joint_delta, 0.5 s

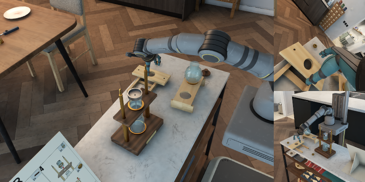R joints -25 61 -35 64 -8 64 98, 592 -50 72, -1 0 -100, 1 -100 0, 81, tips 12 -9 104, 18 87 105, 3 87 105. Torso joints 528. Base. Camera 118 792 843, 41 -60 -69, -85 -52 -5

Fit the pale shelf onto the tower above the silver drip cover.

R511517502482505498505500t500500500i500499500m500500500
